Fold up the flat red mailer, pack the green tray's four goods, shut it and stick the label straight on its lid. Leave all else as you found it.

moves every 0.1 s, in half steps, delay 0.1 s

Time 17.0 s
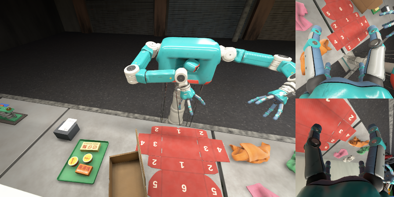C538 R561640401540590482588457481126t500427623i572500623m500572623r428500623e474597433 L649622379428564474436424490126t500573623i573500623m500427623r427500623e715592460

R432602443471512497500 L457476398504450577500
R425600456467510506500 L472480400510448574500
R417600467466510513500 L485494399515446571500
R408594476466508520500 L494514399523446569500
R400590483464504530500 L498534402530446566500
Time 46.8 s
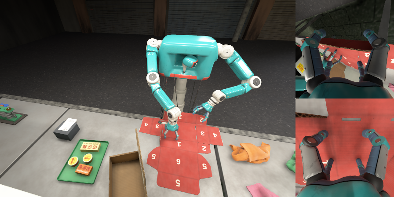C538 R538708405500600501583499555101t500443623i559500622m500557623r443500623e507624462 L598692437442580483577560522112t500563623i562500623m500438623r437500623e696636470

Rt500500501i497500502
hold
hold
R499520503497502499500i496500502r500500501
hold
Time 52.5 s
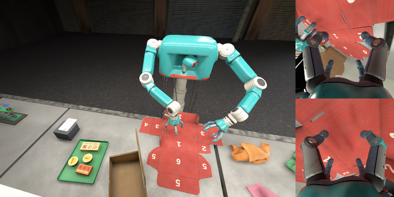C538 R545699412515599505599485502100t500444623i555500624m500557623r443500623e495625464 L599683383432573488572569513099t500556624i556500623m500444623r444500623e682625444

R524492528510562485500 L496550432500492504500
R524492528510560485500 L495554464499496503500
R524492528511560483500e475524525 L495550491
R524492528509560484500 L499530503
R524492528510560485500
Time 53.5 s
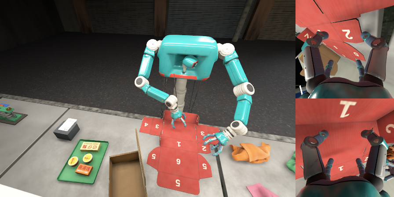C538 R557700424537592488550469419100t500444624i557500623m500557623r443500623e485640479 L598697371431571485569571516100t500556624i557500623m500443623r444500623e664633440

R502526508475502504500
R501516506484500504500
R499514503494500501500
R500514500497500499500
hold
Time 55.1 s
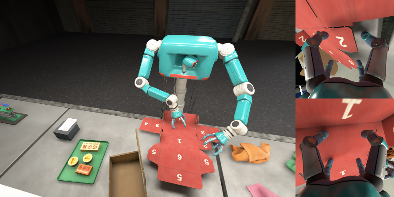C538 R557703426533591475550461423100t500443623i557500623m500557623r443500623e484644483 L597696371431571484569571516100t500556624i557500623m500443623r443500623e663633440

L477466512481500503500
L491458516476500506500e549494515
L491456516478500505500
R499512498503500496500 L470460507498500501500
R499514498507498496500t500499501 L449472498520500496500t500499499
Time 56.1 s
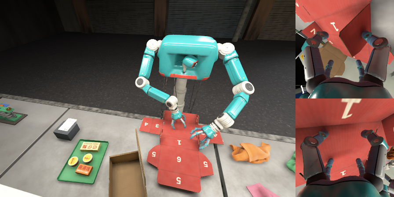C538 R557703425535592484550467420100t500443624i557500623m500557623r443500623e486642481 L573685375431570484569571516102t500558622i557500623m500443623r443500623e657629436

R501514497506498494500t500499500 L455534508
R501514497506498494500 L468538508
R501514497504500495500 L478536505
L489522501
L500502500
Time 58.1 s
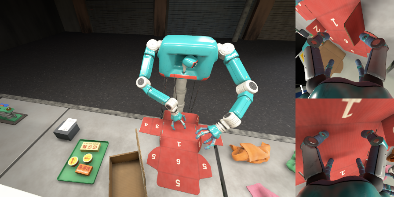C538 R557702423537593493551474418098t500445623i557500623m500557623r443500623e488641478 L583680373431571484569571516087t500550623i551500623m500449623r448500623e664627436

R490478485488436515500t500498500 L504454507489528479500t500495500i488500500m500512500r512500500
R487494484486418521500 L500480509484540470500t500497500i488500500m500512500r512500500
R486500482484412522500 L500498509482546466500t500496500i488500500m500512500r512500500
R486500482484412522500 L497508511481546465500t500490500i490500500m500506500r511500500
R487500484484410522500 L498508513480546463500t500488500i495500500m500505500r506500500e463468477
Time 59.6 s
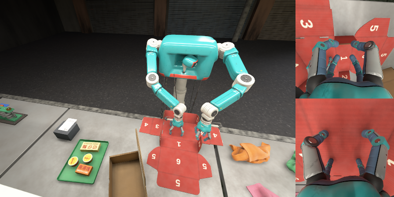C538 R549707414500600501583500555100t500443623i558500622m500557623r443500623e506626463 L584683380499599486555489417043t500529623i528500623m500472623r472500623e643609424

hold
Rr501500500
Ri498500502 Lt500498500i498500500m500502500r502500500
L499508498t500496500i496500500m500504500r505500500
L499522498t500496500i496500500
L499530498t500496500i496500500m500504500r505500500
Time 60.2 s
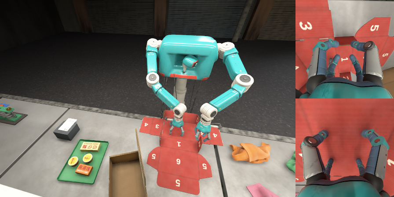C538 R549707414500600501583500555100t500443623i558500623m500557623r443500623e506625463 L584684379499599486554489417040t500527623i527500623m500473623r473500623e641609425

L499530498t500496500i496500500m500504500r505500500
Ri497500502 L500526496t500496500i496500500m500504500r505500500
Rt500500499m500500501 L500524496t500496500i496500500m500504500r505500500
L501524497t500496500i495500500m500504500r505500500
L499524498t500496500i495500500m500504500r505500500
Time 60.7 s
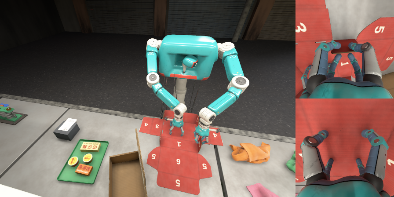C538 R550707414499600501583500555100t500443623i558500623m500557623r443500623e506625463 L584691379499599486554489417030t500522623i522500623m500478623r480500623e638614426

L499516498t500495500i495500500m500504500r505500500
Ri496500501 Lt500495500i495500500m500504500r505500500
Lt500495500i495500500m500504500r505500500
Rt500500501 Lt500495500i495500500m500505500r505500500
Lt500495500i495500500m500505500r506500500
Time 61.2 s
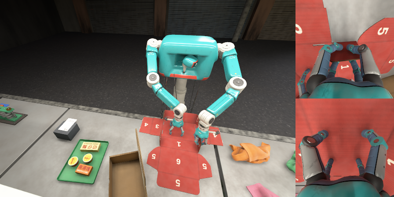C538 R550707414500600502583499555100t500443622i558500623m500557623r443500623e506625463 L584696378499599486554489417017t500514623i515500623m500484623r487500623e636616427

Lt500495500i495500500m500505500r506500500
Li495500500m500505500r506500500
Ri495500502r501500501 L500498500498500501500t500500499m500505500r501500499
L503494514488500504500t500501499i499500499m500505499
L509488534474500507500t500493497i490500495m500508496r511500494
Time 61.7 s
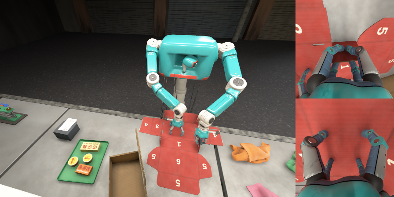C538 R549707414500600501583499555100t500443623i558500623m500557623r443500623e506625463 L583696378499599485554488417007t500510624i510500624m500490624r491500625e636616427

Rm500500499 L513488545468500508500t500485493i481500489m500516490r522500488e575490496
L511492546469500510500t500480488i474500481m500523482r528500480
R497516504i493500501 L509498547471500509500m500523482r528500480
L508502545471502509500
Ri490500501 L507512548471502509500t500483489
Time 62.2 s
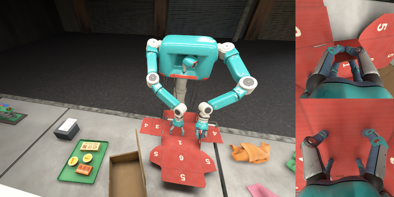C538 R550707414500600501583500555100t500443623i560500623m500556623r444500623e506626463 L586694387492591459556470423002t500508623i508500623m500493623r493500624e653615428

L506522549469502510500
Ri487500502m500500501r499500500 L503524539480502506500
Ri486500502 L502524526496502502500
Ri485500502 L500522513
Ri484500502
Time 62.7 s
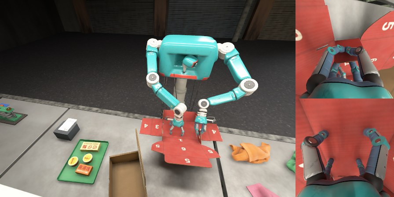C538 R550707414500600500583500556100t500444623i562500622m500557623r444500623e506626463 L588694394486578439557456431002t500507622i508500623m500492623r493500624e660622432

Ri483500502
R496504502t500499500i483500502r499500500 L499514503512502498500
R499492503500500500500i482500502 L498504492521500498500
R505486502499502498500i484500501 L496500480529502496500
R510484502497504499500i496500500 L495498473534506496500
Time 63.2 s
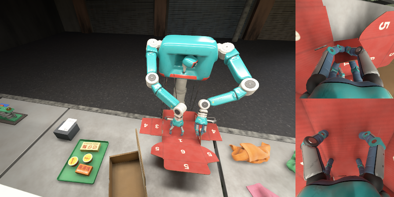C538 R550707414499600501583500556100t500443623i548500624m500557623r443500623e505626463 L587694392487583446557462427002t500508623i508500623m500492622r493500624e659620431

R508488502497504499500i508500499 L492496472528508497500
R508492502497504499500i511500499 L489494472519510497500
R505496502i510500499 L489494474511512499500
R503498501500502500500 L489494479503514501500
R501502502 L495496487
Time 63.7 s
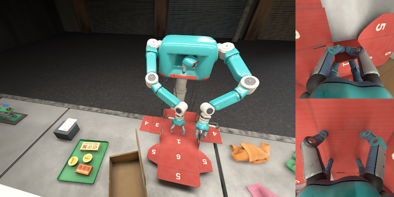C538 R552705414500600500585500553101t500443623i555500623m500557623r443500623e505625463 L585694385486592464549475417002t500508623i508500623m500493622r493500624e654613427

R501508502 L497496495
R499512503
R501514502
R501516502
R499520503 L501496502
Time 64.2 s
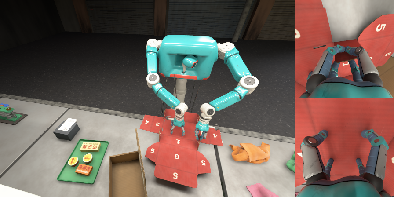C538 R552707414500600500585500552101t500443623i557500623m500557623r444500623e507626463 L584694384485592464547475416002t500508623i508500623m500493622r493500624e653613427

R499520503i499500501
Rt500501500
hold
Ri498500502
Li477501484m500521486r525501482
Lt500487492i482501489m500515490r520501487
Ri497500502m500499500 L498496501t500490494i486501492m500512493r516501490
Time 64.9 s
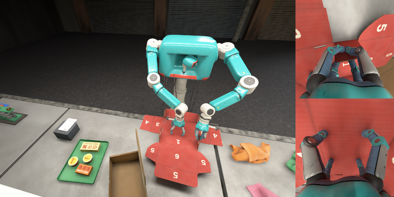C538 R552707414500600501585500553101t500443623i558500622m500557623r444500623e508626463 L584694384485592464547475416002t500508623i508500623m500493622r493500624e653613427

L499496498507500496500t500492495i488501493m500509494r514501492
L499496494517498493500t500493496i490501494m500508495r512501493
Rt500501500i496500502r498500500 L497496490524498490500i491501495m500507496r511501494
L496496488529496487500t500494497i492501496m500506497r510501495
L493496488534496487500i493501496m500505497r509501495
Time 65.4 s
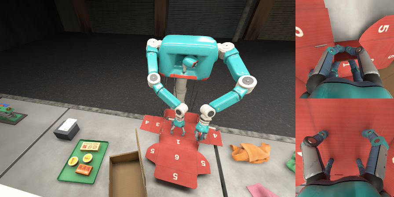C538 R552707414500600501585500553100t500443623i558500623m500557623r444500623e508626463 L584694383489596474547482414004t500508623i508500623m500491623r493500624e648612426

Ri495500502 L494498489532496488500t500495497i493501496r509501495
Rt500499500 L495496491527496490500i493501497m500505498r509501496
Rr497500500 L496496493521496493500i493501497r508501496
Ri494500502 L498496496512498496500t500495498i493501497m500504498r508501496
Lr508501496
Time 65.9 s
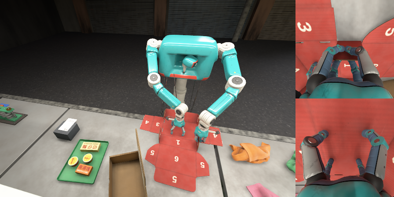C538 R552707414499600501585500553100t500443623i558500623m500557623r444500623e508626463 L583694382499600498550499413004t500509623i509500624m500491623r492500624e632613427

Li493501496r508501496
Rm500498501 Lr508501496
Ri493500503 L499498498t500494497i492501495m500506497r510501495
R498522505r496500501 Lt500488492i483501489m500515491r519501488
R498524505 L500500500t500481487i474501481m500524483r528501479
R498526505 L502500504489500501500t500478484i470501476m500528478r533501473
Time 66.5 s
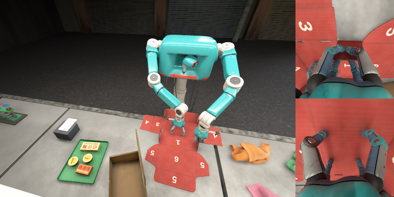C538 R552707414499600501585500553101t500443623i558500623m500557623r444500623e509626463 L583694382500600501550501413003t500508623i508500623m500491623r492500624e631613427

Ri492500502r496500500 L505498509478500505500i470501476r532501473
L506498515468500508500i471501476r532501473e569482489
L506498520463498511500i471501476r532501473
Rm500498500 L508500523461498512500
L508502523461500512500
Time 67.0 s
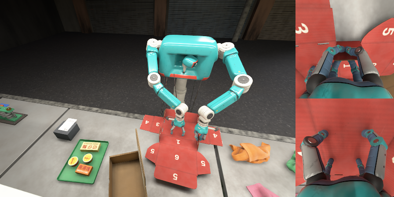C538 R552707414499600501585500553101t500443623i558500623m500557623r444500623e509626463 L584694384495598478551484415001t500507622i508500623m500493622r493500624e644610425

Ri492500501 L506506524461500512500
Ri491500501 L506508524458500511500
L506510524458500511500
L506514524461498512500
L506514520467498511500
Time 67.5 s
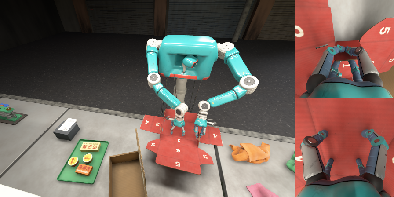C538 R552707414500600501585500553101t500443623i558500623m500557623r443500623e508626463 L585693389485581444553458426001t500507622i508500623m500493622r493500624e655615428

L505514518472500508500
Ri490500502r496500499 L501514511482500505500i471501476m500526480r532501473
hold
Ri490500503 L500510500
Rt500501500r497500500
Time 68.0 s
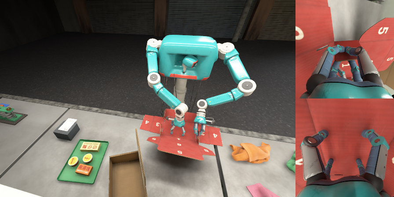C538 R552707414500600501585500553101t500443623i558500622m500557623r442500623e508626463 L586694393481566428556447436001t500507622i508500623m500493622r493500624e658623432

Ri490500503 Lt500480486i472501478m500525482r532501474
Rm500498501 L502512508506500499500t500481487i473501480m500523484r530501476
Ri489500502r500500501 L504516516512500498500t500482488i475501481m500522485r529501478
L504518516514500497500t500483488i476501482m500521486r528501479
L504520516513500495500t500484489i476501483m500520487r527501480
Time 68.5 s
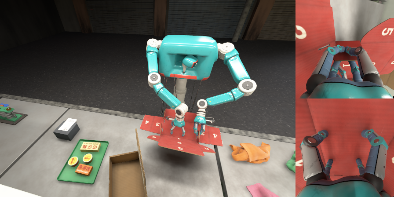C538 R552707414499600502585500553100t500443623i558500623m500557623r441500623e509626463 L586694394481569430556449435001t500507622i508500623m500493622r493500624e659622432

Rr501500500 L504520516513500495500i477501483r527501480
Rm500498501 L505522518516500496500i477501484r526501481
Rr502500500 L506524515516500496500t500485490i477501484m500519487r526501481
Rr502500501 L506524515514500497500
Rr503500501 L506526515516500496500
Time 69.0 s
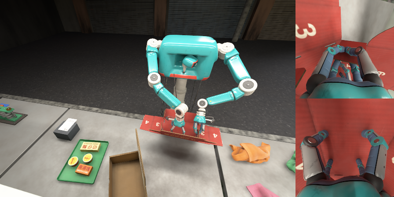C538 R552707414499600502585500553100t500443623i558500623m500557623r441500623e509626463 L586696397483575437555454430001t500507622i507500623m500492623r493500624e658621431

L507528517517500493500i478501484r526501481
Ri488500503r504500501 L506524511513500495500
hold
Rr505500501
Lt500486491i478501485r526501482
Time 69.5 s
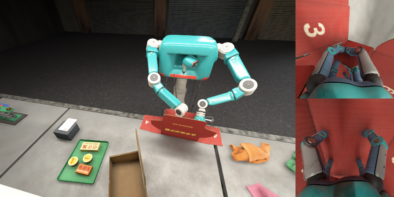C538 R552707414499600502585500553100t500443623i558500623m500557623r441500623e509626463 L587699400484580442554458427001t500507622i507500623m500492623r493500624e658621431

R500524504i488500502 Lt500485490i477501483m500520486r527501480
R499500507r506500501e477498499 Lt500484490i476501483m500522486r528501479
R499466514496502497500 Li476501482m500522485r528501478
R499422516m500501500r502500500
R497392520496504500500i505500499r498500500 Li476501482
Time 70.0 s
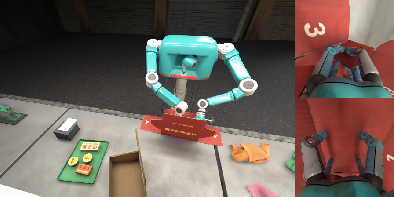C538 R552702416500600501585499552098t500444623i547500625m500555624r446500624e505624462 L587699400484580443554459427001t500507622i507500623m500492623r493500624e658621431

R502392533488504502500i509500498
R508406550476502506500i509500498
R518430572461500512500
R526452592443498517500
R530482604434500517500
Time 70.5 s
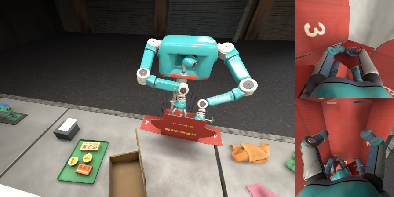C538 R554678428493597476586519548100t500444623i556500623m500556624r444500624e489615460 L587699400484580443554459427001t500507622i507500623m500492623r493500624e658620431

R532514608435500514500i501500500
R527544590447500510500
R519564562464502508500
R509560525480502504500 L503512501
R500536491
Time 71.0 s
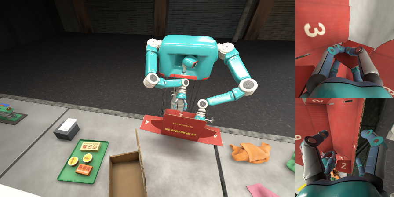C538 R560686450482573434582548532099t500444623i557500623m500556624r444500624e503626463 L587699400484580443554459427001t500507622i507500623m500492623r493500624e658620431

R491512471
R490498464
R491494466
R493496465
R492498464
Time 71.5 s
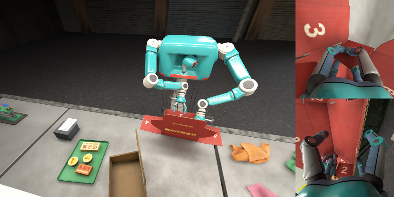C538 R558689443482572433582549531101t500444623i557500623m500558623r444500624e502626463 L587699400484580443554459427001t500507622i507500623m500492623r493500624e658620431

R492496464m500498500
R493496470m500497500
Rm500496500 Lm499523484
Rm500496500
Rm500496500
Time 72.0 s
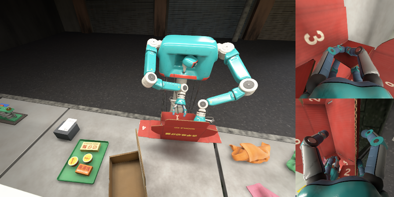C538 R556689437482573433581549532102t500444623i557500623m500559623r444500624e500624462 L587699399484581443554459427001t500507622i507500622m500492623r493500623e659620431

Rm500496501
R492498502508498498500m500496501 L502510504507500496500
R475502518525490496500m500496501 L500506500515500494500
R460508532541484492500 L500504496520500491500
R457514539551480489500m500499500 L500502496520500491500
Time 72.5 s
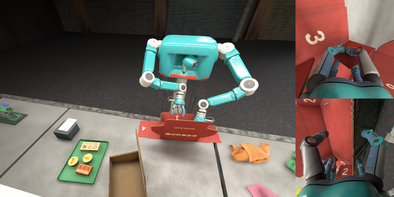C538 R553690440487581442580543542098t500444623i557500623m500555623r444500624e495622462 L587698399485584448554463424002t500507622i507500622m500492623r493500623e658619430

R466524525558484490500m500502500 L499504498517502493500
R483538502564492493500 L500506500
R495544496558498494500
R504538507542500494500
R509528520527502495500 Li477500483m499523483
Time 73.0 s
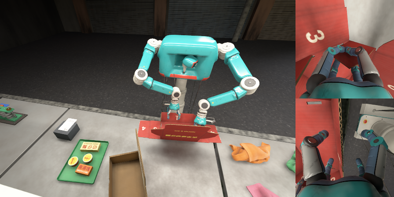C538 R548700444499599490578507562099t500444623i557500623m500556623r444500624e483618463 L587698398487588455553468421002t500507622i507500622m500492623r493500623e657616428

R516516526515506499500
R525506525507512501500
R531502524502514499500t500501500
R532500522500514500500r500500499e524508499 Lm499523483
R534498521500514500500 Lt500484490m499523483
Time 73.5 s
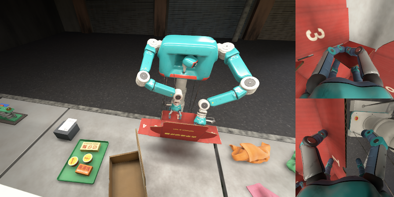C538 R553703451500600500583500556101t500442623i557500623m500556623r443500624e487622464 L587698398487588455552468421001t500507622i507500622m500492623r493500623e657616428

R525498514500512500500 Lm499523484
R511498508t500502501 Lm499523483
Lm499523483
Rt500503501 Lm499523483
L504510500504498498500m499523483
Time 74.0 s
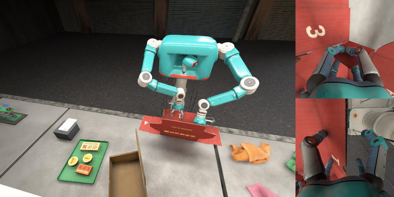C538 R558703453500600500586500550101t500442623i557500623m500556623r443500623e491623463 L587698399486588455552468421001t500507622i507500623m500492623r493500624e657616428

Rt500503500 Lm498523483
Lm498523483
R501492493494502501500t500503500 Li476499482m498523483
R501478481482506505500 Li476499482m498523483
R501464472474506507500t500500499 Lt499485490i476499482m498523483r528499478
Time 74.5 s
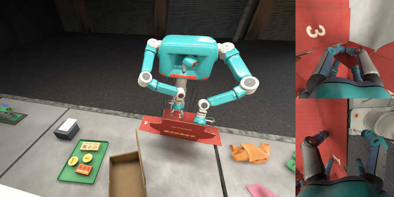C538 R557702452499600496587503549098t500445623i557500623m500556623r443500623e491623463 L586698399486588455552468421001t500507622i507500623m500492623r493500624e657615428

R501460468471506509500t500498500 Li476499482m498523483r528499478
R504460469467506511500 Lt499485490i476499482m498523483r528499478
R510464477464504510500 Li476499482m498523483r528499478
R511466478463502511500 Li476499483m498523484r528499479
R509468479464500512500 Lt499485491i476499483m498523484r528499479
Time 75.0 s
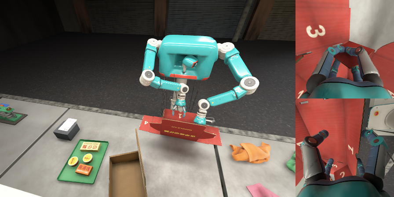C538 R559692444490594467588524541100t500443623i557500623m500557623r443500623e495618460 L587698399486588455552468421001t500507622i507500623m500492623r493500623e657615428

R504474478464500512500 Li476499482m498523483r528499478
R499482476464500512500 Li476499482m498523483r528499478
R496490475467500511500 Lt499485490i476499482m498523483r528499478
R496500475472500508500 Lt499485490i476499482m498523483r528499478
R497506481480500506500 Lt499485490i476499482m498523483r528499478
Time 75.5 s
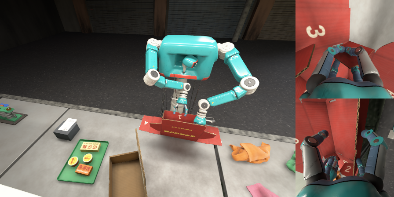C538 R559687437480576438584546530101t500443623i557500623m500557623r443500623e504617458 L587698399487588455552468421001t500507622i507500623m500492623r493500623e657615428

Rm500499500 Li476499482m498523483r528499478
Li476499482m498523483r528499478
Li476499482m498523483r528499478
Li476499482m498523483r528499478
R500498500m500498500 L507510501502504499500t499485491i476499483m498523483r528499479
R500500504 L509510500500512504500t499485491i476499483m498523483r528499479
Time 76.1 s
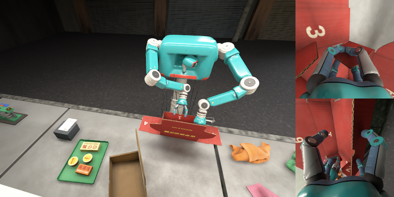C538 R558688435479572434583549527101t500443623i557500623m500558623r443500623e506617459 L587698399487588455552468421001t500507622i507500623m500492623r493500623e657616428

L512512501495516507500t499485491i476499483m498523483r528499479
L511516503489516508500t499485490i476499482m498523483r528499478
L508518507481510508500t499485490i476499482m498523483r528499478
R500498500 L506518511476502506500t499485490i476499482m498523483r528499478
L498516510479490502500t499485490i476499482m498523483r528499478
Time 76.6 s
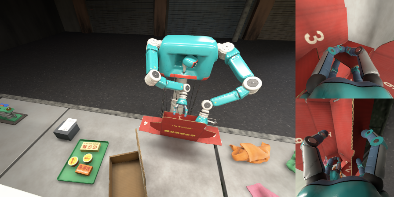C538 R558688436479572434583549527100t500443623i557500623m500557623r443500623e506618459 L588698399475582449545463419001t500507622i507500623m500492622r493500623e663618431

L491512509487478498500t499485490i476499482m498523483r528499478
L486510507495472496500t499485490i476499482m498523483r528499478
L484508504499470494500t499485490i476499482m497523483r528499478
L486508503500472496500t499485491i476499482m497523483r528499479
L488506502500476496500t499485491i476499482m497523483r528499479
